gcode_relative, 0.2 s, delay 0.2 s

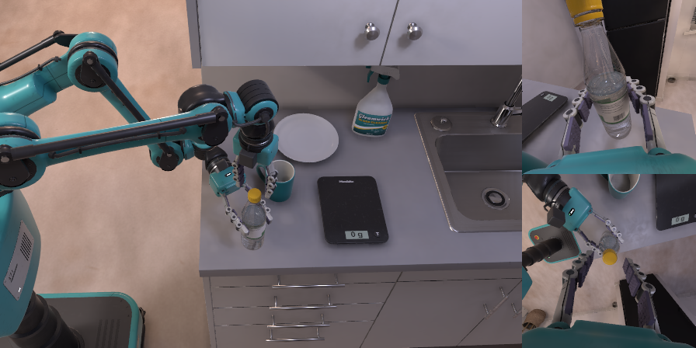R 690 48 245, 1 0 -100, 89 -45 1, 58. L 694 37 101, 49 -85 -17, -87 -50 0, 57. Camera 641 -629 1162, 6 61 -79, 100 -5 3

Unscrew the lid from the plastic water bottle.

T1 G91 G1 X0.2 Y-0.4 Z-2.9 A0.2 B0.5 C0.0 S7.5
T2 G91 G1 X0.0 Y0.0 Z0.0 A0.0 B0.0 C0.0 S48.0
